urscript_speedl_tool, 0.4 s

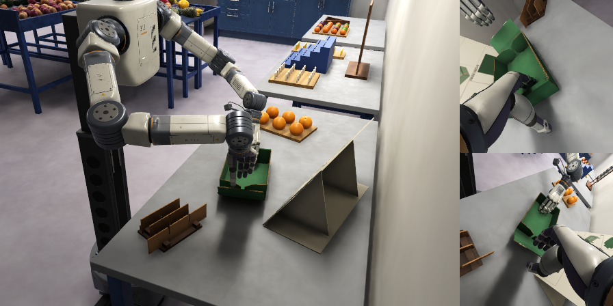R 38 625 937, -2 100 -10, 16 10 98, 40, tips 15 19 125, 21 74 125, 4 74 125, -13 75 122, -28 77 109. L 88 757 1282, 1 100 4, 16 -4 99, 96, tips 15 12 123, 22 -107 124, 4 -115 123, -13 -107 122, -28 -104 102. Base. Camera 1624, 2 50 87, 100 -4 0

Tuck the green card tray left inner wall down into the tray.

speedl(in_tool([0.000, 0.000, 0.000, 0.00, 0.00, 0.00]), a=5) # right
rq_move(149) # right
set_thumb([0.000, 0.000, 0.000]) # right
set_index([0.000, 0.000, 0.000]) # right
set_middle([0.000, 0.000, 0.000]) # right
set_ring([0.000, 0.000, 0.000]) # right
set_little([0.000, 0.000, 0.000]) # right
speedl(in_tool([0.000, 0.000, 0.000, 0.00, 0.00, 0.00]), a=5) # left
rq_move(22) # left
set_thumb([0.000, 0.000, 0.000]) # left
set_index([-0.002, 0.004, 0.003]) # left
set_middle([-0.001, 0.025, 0.000]) # left
set_ring([0.000, 0.000, 0.000]) # left
set_little([0.000, 0.000, 0.000]) # left
set_base([0.000, 0.000, 0.000])
